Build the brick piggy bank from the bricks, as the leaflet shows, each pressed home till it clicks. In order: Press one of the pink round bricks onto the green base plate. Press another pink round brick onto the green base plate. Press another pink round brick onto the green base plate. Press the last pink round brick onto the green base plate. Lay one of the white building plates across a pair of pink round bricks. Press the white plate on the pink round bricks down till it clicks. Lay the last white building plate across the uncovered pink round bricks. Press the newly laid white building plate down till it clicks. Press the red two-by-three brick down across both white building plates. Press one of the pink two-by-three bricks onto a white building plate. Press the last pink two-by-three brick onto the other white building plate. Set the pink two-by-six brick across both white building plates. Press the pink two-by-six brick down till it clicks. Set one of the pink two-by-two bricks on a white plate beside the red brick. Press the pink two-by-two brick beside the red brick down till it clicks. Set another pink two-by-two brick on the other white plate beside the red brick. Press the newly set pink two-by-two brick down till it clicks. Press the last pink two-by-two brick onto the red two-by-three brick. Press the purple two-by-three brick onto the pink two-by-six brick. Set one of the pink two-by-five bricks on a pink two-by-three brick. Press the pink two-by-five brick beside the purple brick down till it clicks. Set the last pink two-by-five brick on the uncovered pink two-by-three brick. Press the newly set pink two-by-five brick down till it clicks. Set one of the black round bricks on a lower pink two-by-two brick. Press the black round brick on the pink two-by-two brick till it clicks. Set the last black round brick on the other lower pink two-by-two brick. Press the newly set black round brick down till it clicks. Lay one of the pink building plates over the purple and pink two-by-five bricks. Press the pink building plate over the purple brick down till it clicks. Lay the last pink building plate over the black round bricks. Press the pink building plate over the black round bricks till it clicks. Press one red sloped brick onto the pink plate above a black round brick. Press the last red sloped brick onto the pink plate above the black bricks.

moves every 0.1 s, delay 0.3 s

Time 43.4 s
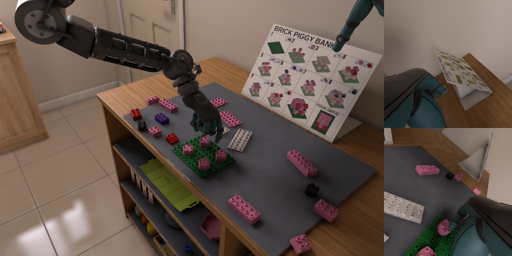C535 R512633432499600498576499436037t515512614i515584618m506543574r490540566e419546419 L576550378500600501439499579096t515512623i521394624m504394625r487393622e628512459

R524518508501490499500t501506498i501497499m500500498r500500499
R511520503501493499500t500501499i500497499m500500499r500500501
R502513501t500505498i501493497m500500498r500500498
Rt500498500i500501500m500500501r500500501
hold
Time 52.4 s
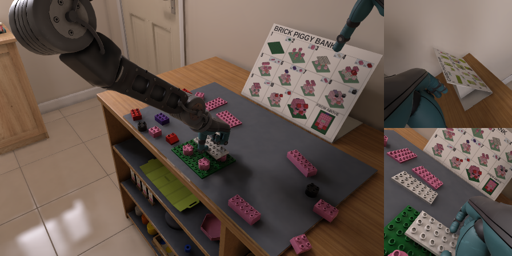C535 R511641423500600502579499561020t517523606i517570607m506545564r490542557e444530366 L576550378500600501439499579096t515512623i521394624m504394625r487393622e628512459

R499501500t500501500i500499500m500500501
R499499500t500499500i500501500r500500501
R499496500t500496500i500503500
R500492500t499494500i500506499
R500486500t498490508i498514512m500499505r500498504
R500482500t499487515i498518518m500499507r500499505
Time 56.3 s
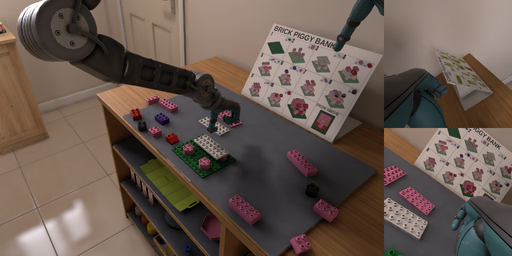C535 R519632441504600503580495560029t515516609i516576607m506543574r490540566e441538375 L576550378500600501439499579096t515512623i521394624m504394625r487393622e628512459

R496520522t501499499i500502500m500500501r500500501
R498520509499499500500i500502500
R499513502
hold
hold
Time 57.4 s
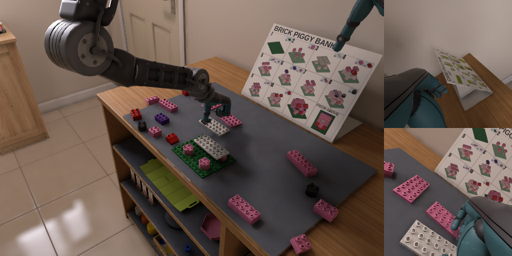C535 R515641460502600501578498563027t517517606i516576607m506544574r490540566e444548386 L576550378500600501439499579096t515512623i521394624m504394625r487393622e628512459

R500514500t500503500i500497500m500500499r500500499
R499510500t500499500i500500501m500500501r500500501
R501506500t500499500
Rt500499500i500501500
hold
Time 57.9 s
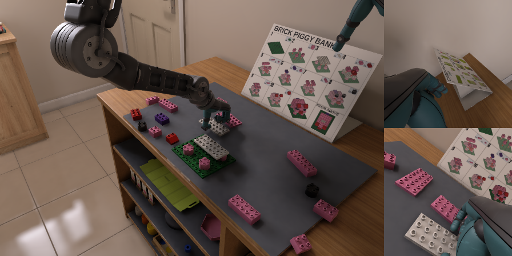C535 R515648460501600501579498562023t516520606i517573607m506544574r490540565e445550389 L576550378500600501439499579096t515512623i521394624m504394625r487393622e628512459

hold
Rt501504500i501495500
hold
Ri500501500
Rt500499500i499500500m500500499
Rt500501499i500498499m500500497r500500498
Rt500504499i501494498r500500497
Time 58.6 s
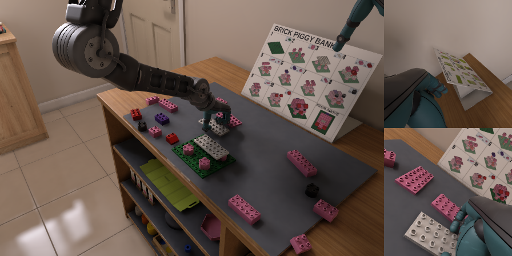C535 R515648460501600501579498562020t517522606i517570608m506544575r490540566e445550390 L576550378500600501439499579096t515512623i521394624m504394625r487393622e628512459

R500499500t500506499i501494498m500500497r500500497
R500495500i501494499m500500497r500500497
R500488498t501506499m500500497r500500497
R499478495t501504499i501496499m500500497r500500497
R495472486t500502499i500497499m500500497r500500497
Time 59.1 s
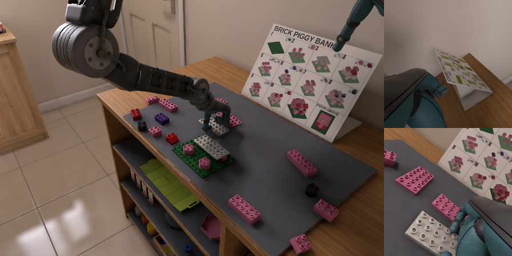C535 R515648460501600501579498562019t516522606i517570607m506544571r490540563e445550389 L576550378500600501439499579096t515512623i521394624m504394625r487393622e628512459

R490473472500501500500m500500497r500501498
R487480459
R484489452500501501500t500503499m500501499
R483496448t500502499r500501499
R483500447500501500500r500501500
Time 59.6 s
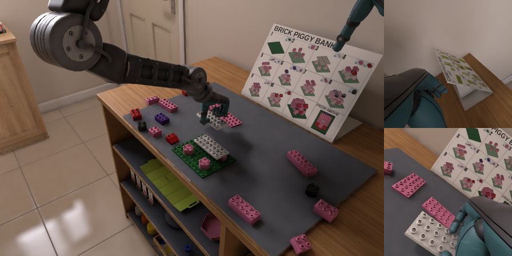C535 R512635449501600501579498561019t517523607i517570608m506544566r490541559e438540379 L576550378500600501439499579096t515512623i521394624m504394625r487393622e628512459

R484501451500502500500m500500501
R486502458r500500501
R490506468500501500500
R494512480
R497512491
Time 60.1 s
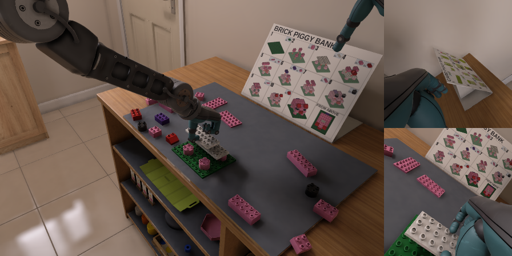C535 R503634422501600501581499559019t517523607i517570608m506544566r490542559e433524366 L576550378500600501439499579096t515512623i521394624m504394625r487393622e628512459

R499506497
hold
hold
hold
R500503500500498500500
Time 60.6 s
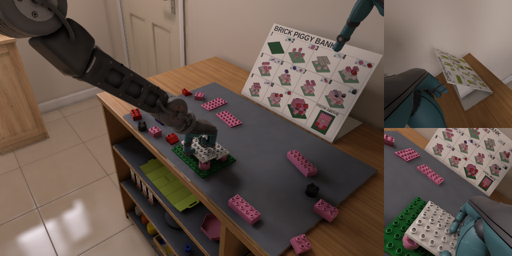C535 R501638416501600501581499559019t517523607i517570608m506544566r490542559e435523365 L576550378500600501439499579096t515512623i521394624m504394625r487393622e628512459

R500506500500497501500
R500506500
R500503501501499500500
hold
hold
hold
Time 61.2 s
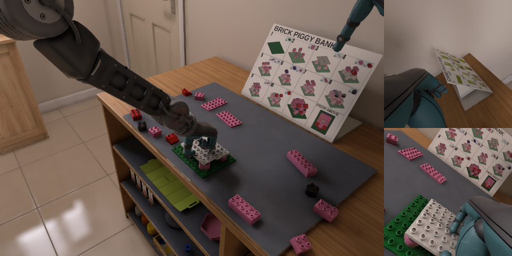C535 R501640416500600501579499561019t517523607i517570608m506544566r490542559e438524364 L576550378500600501439499579096t515512623i521394624m504394625r487393622e628512459

R501500500
R501501500
R501501500
hold
R500502500
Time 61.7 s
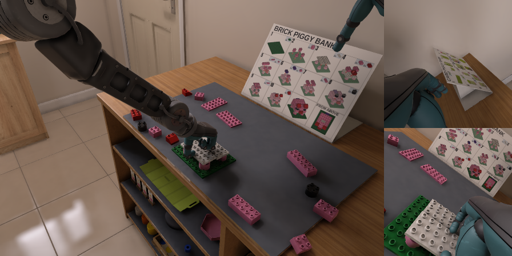C535 R502640416500600502579499561019t517523607i517570608m506544566r490542559e438524364 L576550378500600501439499579096t515512623i521394624m504394625r487393622e628512459

R500503500
hold
R500502500
Rt500503499i501496499m500500499r500500499
Rt500504499i501495498m500500498
Ri501494498r500501498
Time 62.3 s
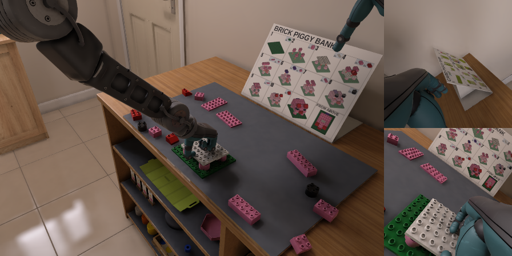C535 R502641416501600502579498561019t517523606i517570608m506544566r490542558e439524364 L576550378500600501439499579096t515512623i521394624m504394625r487393622e628512459

Rt500505499m500500498
Ri501493498r500501498
hold
Rt500504499i501495499
R500501500t500501500i500498500r500500501
R499499500t500499500i500501500
R499496500t500496500i500503500
R500492500t499494501i500506500
R500486500t498490508i498514511m500499505r500498504
R500482500t499487515i498519518m500499507r500499505
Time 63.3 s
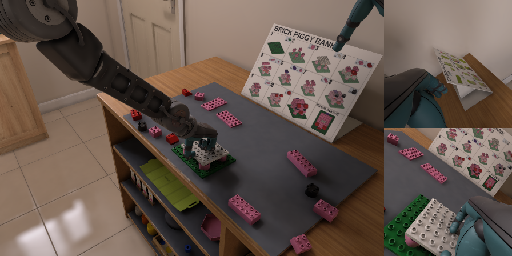C535 R501640416500600502579499561020t517522606i517571608m506544564r490543557e438524364 L576550378500600501439499579096t515512623i521394624m504394625r487393622e628512459

R502484503500500499500t502486515m500499507r500499505
R506488506t501491509m500500505r500499505
R510494513501502498500t499496503m500500504r500498504
R513498516502503497500
R511502516502502497500t499499500
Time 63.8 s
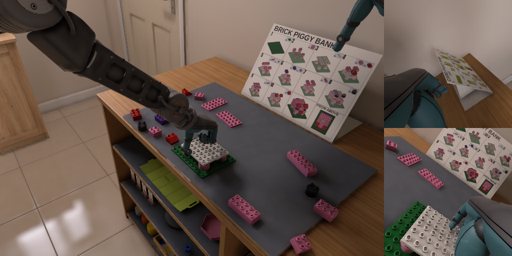C535 R502633417501600502579498561049t517504623i515593625m506543571r490542562e436520363 L576550378500600501439499579096t515512623i521394624m504394625r487393622e628512459

R509504510501501498500
R505503505
hold
hold
R499501500
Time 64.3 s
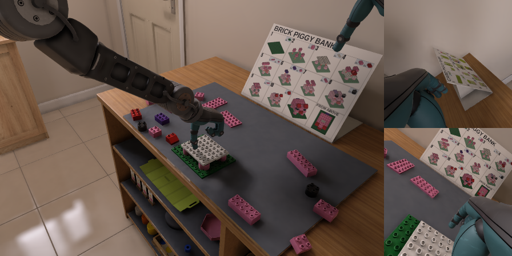C535 R508633424505600504581493559051t515502624i515592626m506543574r490540566e435526367 L576550378500600501439499579096t515512623i521394624m504394625r487393622e628512459

R500505500
R500510500
R500512500
R500512500
R499515499
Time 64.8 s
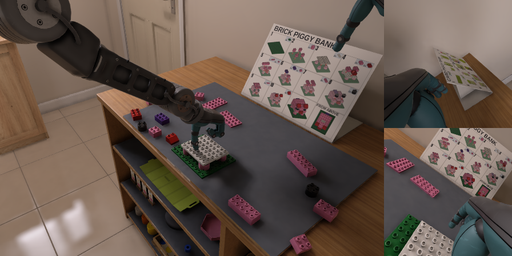C535 R508635424505600504581493559051t515502624i515592626m506543574r490540566e435527368 L576550378500600501439499579096t515512623i521394624m504394625r487393622e628512459

R498516499
hold
R498514499t500502501
hold
hold
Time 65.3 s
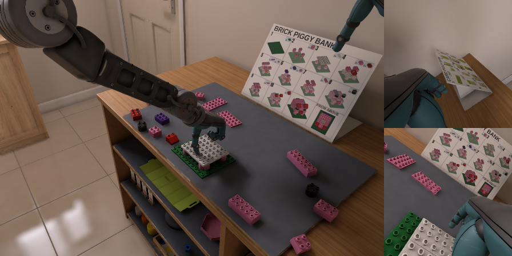C535 R508637424503600502581496559052t515500624i515592626m506543574r490540566e437528368 L576550378500600501439499579096t515512623i521394624m504394625r487393622e628512459

R498502499
R499492499t501503502
R500487500
R500485500t500501500
R500483500t500499499
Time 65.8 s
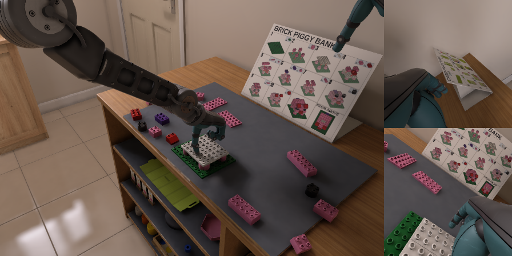C535 R508636424503600502581497559051t515501624i515592626m506543574r490540566e436528368 L576550378500600501439499579096t515512623i521394624m504394625r487393622e628512459

R500481500
R500487500
R500495500
hold
hold
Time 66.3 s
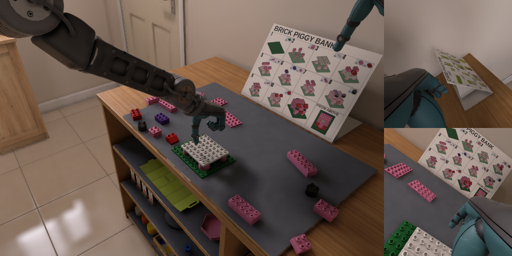C535 R508627425505600504581494559051t515502624i515592626m506543574r490540566e433522366 L576550378500600501439499579096t515512623i521394624m504394625r487393622e628512459

hold
Rt500498500i501502500m500500504
Rt500494500i504506500m499502521
Rt500490500i506510500m498524542
Rt500489499i507511499m500555544
Rm501553526
Rm502537507
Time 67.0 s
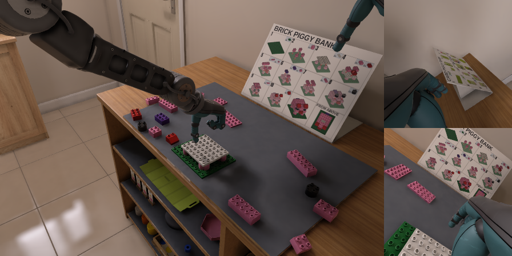C535 R508627425505600504581493559058t515497624i517597626m506543589r490540566e433522366 L576550378500600501439499579096t515512623i521394624m504394625r487393622e628512459

Rm501516500
hold
hold
R490499509500501500500t500510501i501494500m500495499e490500507
R478498519500503500500t500516501i501488500m500489499e477501516
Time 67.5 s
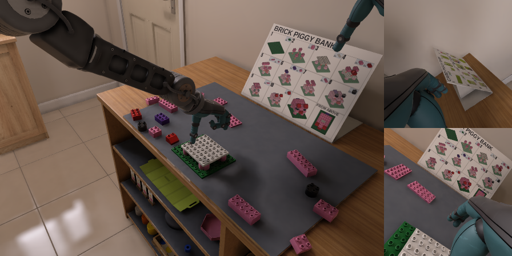C535 R508627425505600504581493559096t515488623i523605625m506603626r490540566e433522366 L576550378500600501439499579096t515512623i521394624m504394625r487393622e628512459

R467499528500504501500t500514501i500488500m500489500e466501526
R461500532499504501500t500512500i500488500m500487500e465499529
R458500534499504501500t500506500i500494500m500488500e469496527
R458499535499504501500t500505500i500494500m500495500e471495527
R458499535499505501500t500501500i500499500e471493530
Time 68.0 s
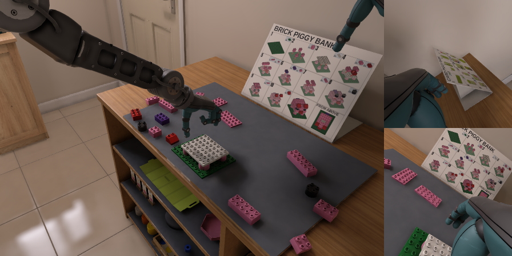C535 R497627434504600504583494555074t515504625i524592625m506594625r490540566e420522375 L576550378500600501439499579096t515512623i521394624m504394625r487393622e628512459

R458500536499505500500t500505500i500497500m500499500e473492531
R457500537499504500500t500501500e476492531
R455500538499504501500t500505500i500496500m500496500r500500499
R453500539500505502500t500499500i500499500m500498500r500500501
R453500540500505501500r500500501
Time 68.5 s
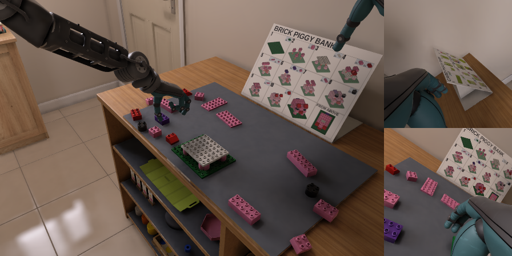C535 R474626452503600502588496548059t515511625i524584625m506586625r490540566e405519391 L576550378500600501439499579096t515512623i521394624m504394625r487393622e628512459

R458504537499504501500i500501500
R465512531500504501500
R476519522500503501500
R487522512500502501500
R495518504
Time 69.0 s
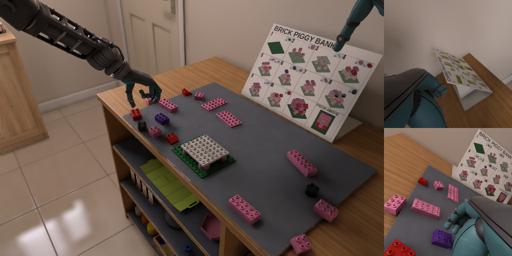C535 R449628472501600501591499541057t515511625i524583625m506583625r490540566e399518403 L576550378500600501439499579096t515512623i521394624m504394625r487393622e628512459

hold
R500502500500500500500
R500500500
hold
R499503500t500505500i500495500m500495500
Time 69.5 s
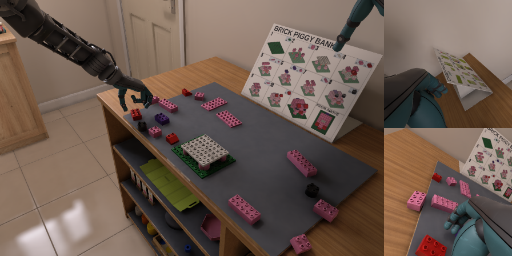C535 R444636477500600501593500538058t515511625i524583625m506583625r490540566e401523408 L576550378500600501439499579096t515512623i521394624m504394625r487393622e628512459

R499510501499501500500
R499514502i500495500m500495500
R500515502t500504500i500495500m500495500
R500513500t500504500i500495500m500495500
R500508499t500504500i500495500m500495500
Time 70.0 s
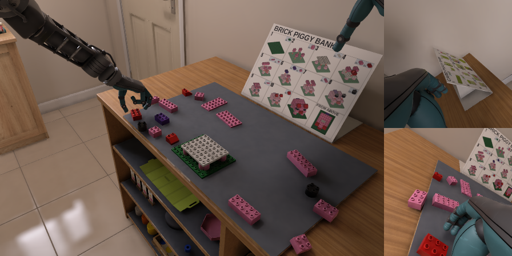C535 R444639477500600500593500537049t515515625i524579625m506579625r490540566e402525410 L576550378500600501439499579096t515512623i521394624m504394625r487393622e628512459

R500504499t500504500i500495500m500495500
R500501500t500504500i500496500m500495500
Rt500504500i500496500m500495500
Rt500505500i500496500m500495500
Rt499505500i500496500m500495500
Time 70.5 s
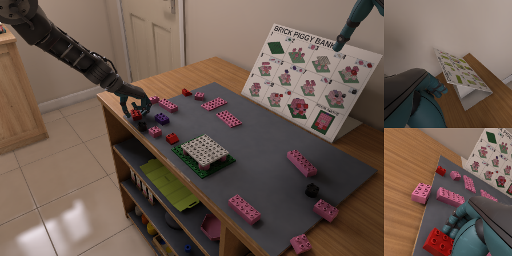C535 R444644477500600500593500537036t515520625i524571625m506571625r490540566e403527411 L576550378500600501439499579096t515512623i521394624m504394625r487393622e628512459

Rt499500500i500495500m500499500
Rt500511497i499496499m500496498r500500499
Rt502522494i499492497m500491496r500500497
R500499500t503530490i498488496m499487495
R500495500m499487495r500500497
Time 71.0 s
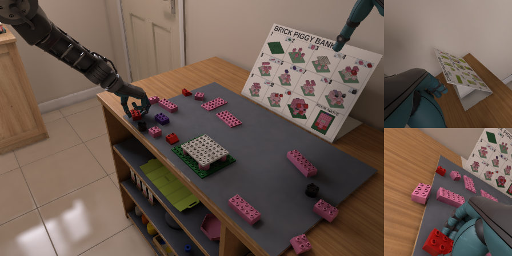C535 R444643477500600500593500537029t515522625i524566626m506567626r490540566e403527411 L576550378500600501439499579096t515512623i521394624m504394625r487393622e628512459

R501487499i498486496m499486494r500500497
R503478496500498500500r500500497
R512475489500497500500r500500497
R523477479500496500500
R534484470500496500500m500486495r500501497e501489478
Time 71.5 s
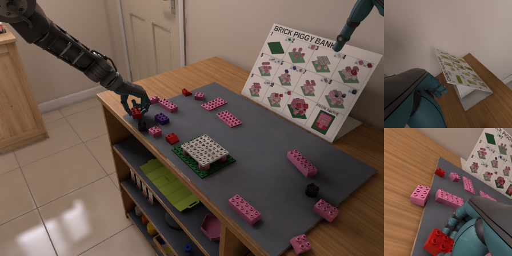C535 R444639477500600500593500537026t515526624i523567625m506566625r490540562e401524408 L576550378500600501439499579096t515512623i521394624m504394625r487393622e628512459

R539492464500495500500e506496478
R542498463500495500500e510502478
R543500464500495499500r500501499e514506476
R542500464500495499500
R542500463500495500500
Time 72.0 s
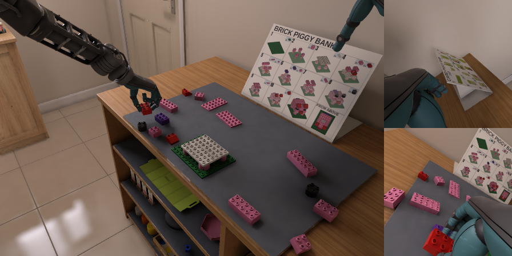C535 R460631463500600500589500545026t515526624i523567625m506566625r490541557e403519397 L576550378500600501439499579096t515512623i521394624m504394625r487393622e628512459

R542500463501495500500r500501499
R541501464501495500500
R538500466500496500500
R534500470500496500500
R526502476500497500500
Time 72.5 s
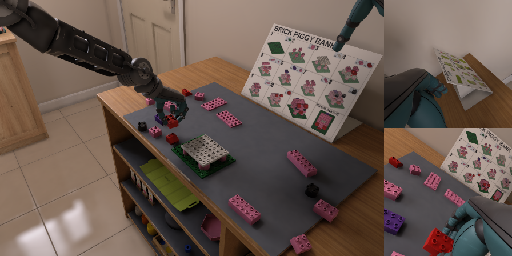C535 R483631443501600500585499553026t515526624i523567625m506566625r490542556e416524381 L576550378500600501439499579096t515512623i521394624m504394625r487393622e628512459

R519506483500498500500
R511507491
hold
hold
hold
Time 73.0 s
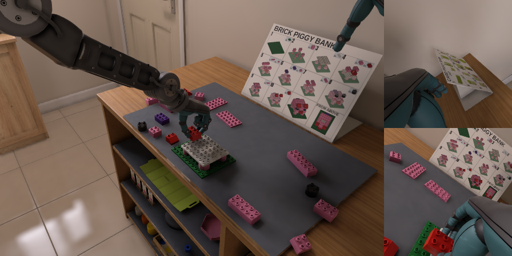C535 R498632430501600500582499558026t515526624i523567625m506566625r490543556e428525371 L576550378500600501439499579096t515512623i521394624m504394625r487393622e628512459

R500503501500498500500
R500505502500497500500
hold
hold
hold
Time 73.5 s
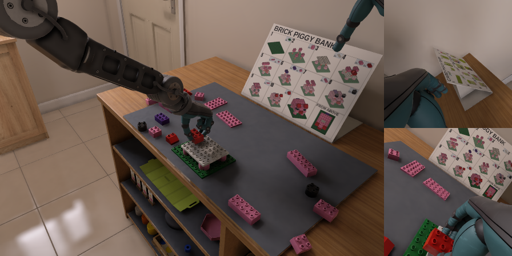C535 R499633430501600500581499559026t515526624i523567625m506566625r490543556e430526370 L576550378500600501439499579096t515512623i521394624m504394625r487393622e628512459

R500500500
hold
R500502501
R500505501
R500506500
R499506500
R499508500
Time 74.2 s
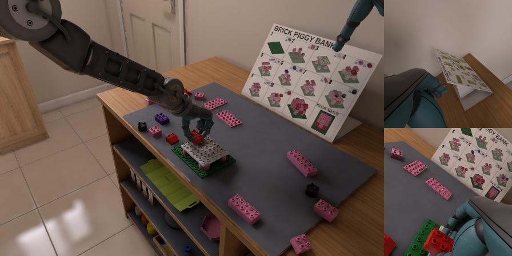C535 R499635431501600500580499560026t515526624i523566625m506566625r490543556e430527371 L576550378500600501439499579096t515512623i521394624m504394625r487393622e628512459

R500507500
R499506500
hold
hold
R499503500t502515497i499493499m500493498
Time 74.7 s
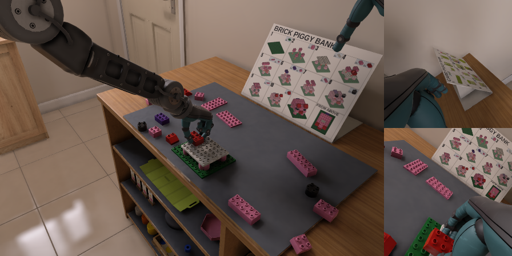C535 R499636431501600501580499560026t515525624i523566625m506566625r490543556e430527371 L576550378500600501439499579096t515512623i521394624m504394625r487393622e628512459

R500501500t500499500i500499500m500499500
R500500500t500498500i500502500m500502500
R499500500t500497500i500504500m500504500
R499497500t500491500i500511500m500511500r500499502
R501493499t500486500i500516500m500517500r500499505
R505487495t500490500i500512500m500512500r500497506
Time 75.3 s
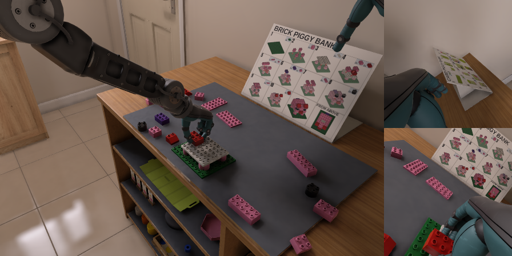C535 R499635431501600500580499560031t515522624i523568625m506568625r490543556e430527371 L576550378500600501439499579096t515512623i521394624m504394625r487393622e628512459

R512485490500499500500r500498506
R525490480r500499505
R537497471500499500500e539493474
R544500466500498500500
R545501464
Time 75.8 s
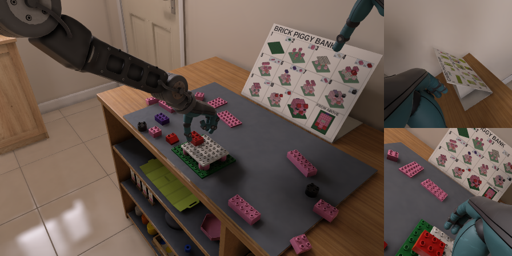C535 R504630426501600500580499560058t515510624i523583625m506583625r490540564e434523366 L576550378500600501439499579096t515512623i521394624m504394625r487393622e628512459

R545500464500499500500r500500501
R545500464500499501500
R545500464500498501500
R545501464500498500500
R545501464
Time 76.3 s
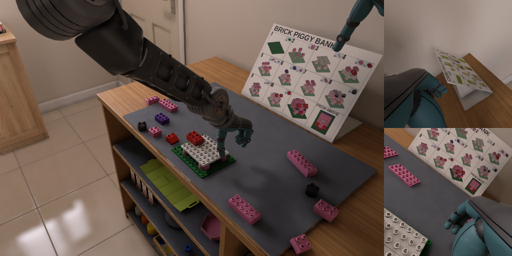C535 R529630407501600500578499562059t515510624i523583625m506583625r490540566e463516353 L576550378500600501439499579096t515512623i521394624m504394625r487393622e628512459

R544501465500499500500
R543500467500498500500e549485509
R541500468e534496511
R540501468500499501500e526503512
R543501467500499500500e526508515
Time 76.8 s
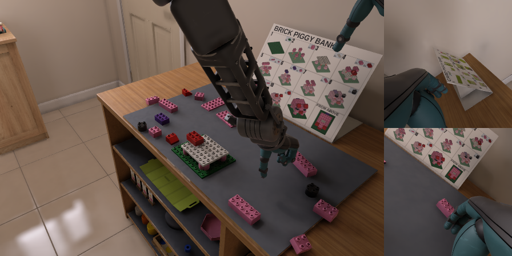C535 R554630388501600501576499565059t515510624i523583625m506583625r490540566e496505353 L576550378500600501439499579096t515512623i521394624m504394625r487393622e628512459

R541502469e523514517
R535504473500499500500e517519518
R521511483e509524516
R508518494e501525514
R501515499e498518509
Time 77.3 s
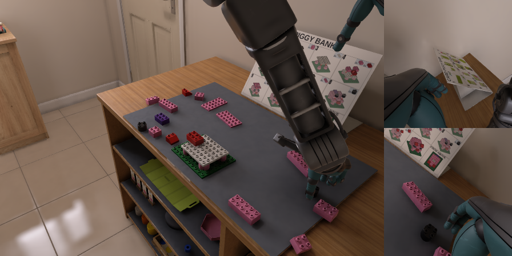C535 R574630372501600501575499566059t515510624i523583625m506583625r490540566e508508360 L576550378500600501439499579096t515512623i521394624m504394625r487393622e628512459

R500507500
hold
hold
R501505498499501500500t500502500i500498500m500498500
R502511496t500505500i500495500m500495500e500515510
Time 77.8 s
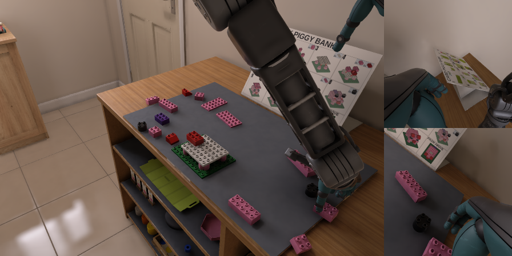C535 R578636369500600501574499567059t515510624i523583625m506583625r490540566e510518366 L576550378500600501439499579096t515512623i521394624m504394625r487393622e628512459

R502514498e499520513
R500513500t500504500i500495500m500495500e500518512
R500509500t500504500i500495500m500495500e500512509
R500505500t500504500i500495500m500495500e499507505
Rt500504500i500495500m500495500e499504502
